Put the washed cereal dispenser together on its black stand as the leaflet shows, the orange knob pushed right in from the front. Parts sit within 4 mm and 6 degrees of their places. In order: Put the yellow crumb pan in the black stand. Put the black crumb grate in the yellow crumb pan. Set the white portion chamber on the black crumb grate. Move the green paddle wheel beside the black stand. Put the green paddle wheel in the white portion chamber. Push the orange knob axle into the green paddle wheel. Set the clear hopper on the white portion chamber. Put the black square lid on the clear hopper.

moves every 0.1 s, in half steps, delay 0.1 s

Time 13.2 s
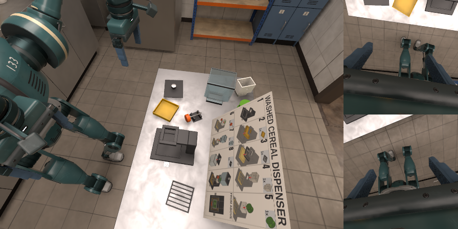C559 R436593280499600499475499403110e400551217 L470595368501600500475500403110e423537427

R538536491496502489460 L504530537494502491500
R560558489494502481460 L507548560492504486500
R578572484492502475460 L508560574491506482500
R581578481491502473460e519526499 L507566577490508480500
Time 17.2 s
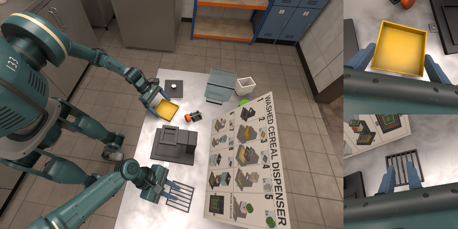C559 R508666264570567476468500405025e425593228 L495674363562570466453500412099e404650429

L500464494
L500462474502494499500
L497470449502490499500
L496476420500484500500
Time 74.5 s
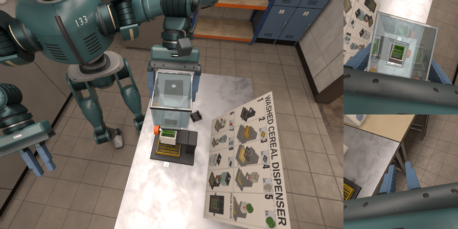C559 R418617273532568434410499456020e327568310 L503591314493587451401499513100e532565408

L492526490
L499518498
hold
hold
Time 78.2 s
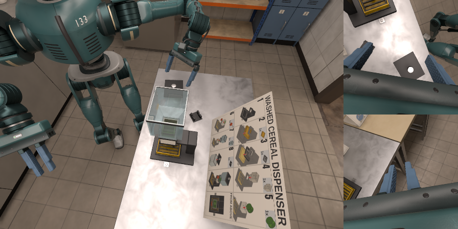C559 R418617273533567434410499455020e327568310 L510635376465588467431500573110e519605469

L508584579498526501500
L508582574499526503500e449516546
L506572562499522503500e461514531
L500564549498518501500e471508520
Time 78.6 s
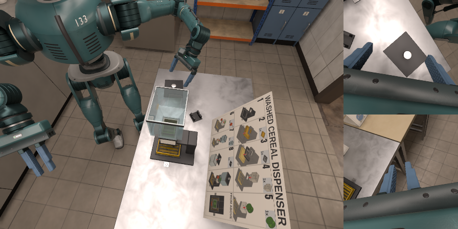C559 R418617273533568434410499455020e326568310 L512651392459587473445500584110e510608477

L493554526500512500500e485506510
L488544509500506500500e496502501
L491524499
hold
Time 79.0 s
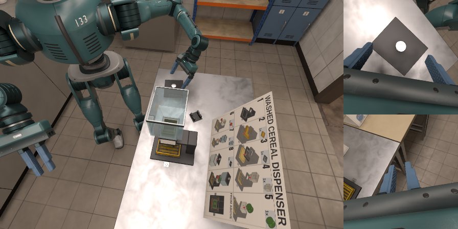C559 R418617273532567434410499456020e327568310 L510665398456586476454501589110e505610480

hold
hold
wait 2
L490520496500500500460
L480540488500500500460
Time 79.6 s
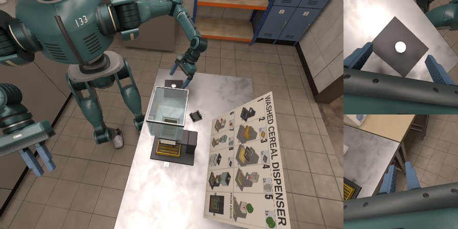C559 R418617273532567434410499456020e327568310 L510665398456587476454501589110e506609480

L480542488500500500460e508504493
L484532491499500498460e505506491
L490518496499500498467e502504495
Le501502497
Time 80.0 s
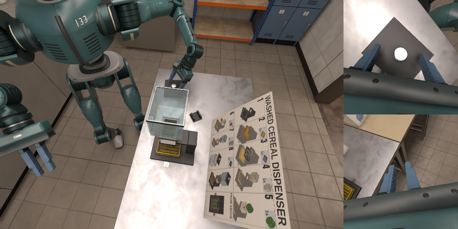C559 R418617273532567434410499456020e327568310 L506673396456587476454501589072e507610479

L500500500500500500500
hold
L500500500500500500460
L500500500500500500460
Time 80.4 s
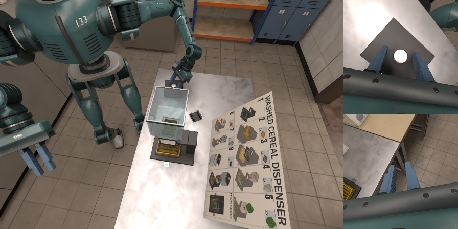C559 R418617273532567434410499455020e327568310 L506673396456587477454501589052e507610479

L502500499500500500460
L502500499500500500465
L500500500
hold
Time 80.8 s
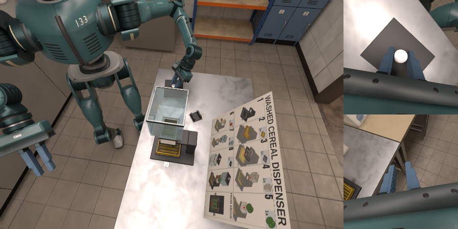C559 R418617273532567434410499456020e327568310 L506673396456587477454501589027e507610479

L500496500
L500474500
L499450496
L496424480e511498489
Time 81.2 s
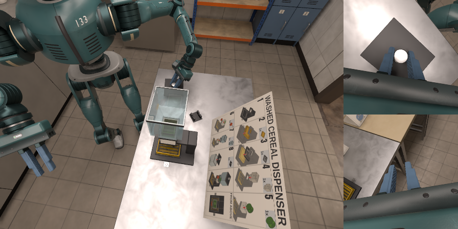C559 R418617273532567434410499456020e327568310 L506669396456587476454501589026e507610479

L497402460501502502500e531496475
L497394445500504500500e552488453
L496392435500504500500e565476442
L493394429501504502500e571466429
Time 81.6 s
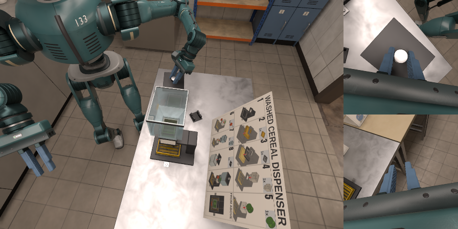C559 R418617273532568434410499456020e327568309 L505645384456587477455501590026e517606471

L495394429501504502500e568458421
L496396431e558452423
L494396431498502501500e549444418
L494396431498504501500
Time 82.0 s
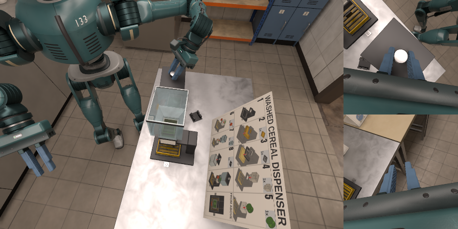C559 R418617273532567434410499456020e327568310 L504625371455587479457500590026e528599457

L492394430
L489392434500504500500
L486394437
L484394433498502501500e503424415
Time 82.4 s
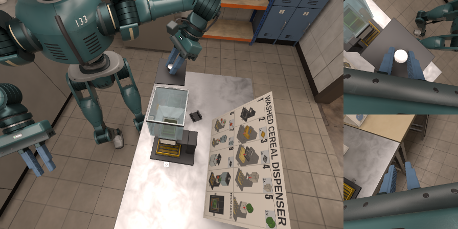C559 R418617273532567434410499456020e327568310 L501598355455587480460500592026e536580434

L484402427498504501500e493420417
L488424416
L494448403500502500500
L501478394500502500500
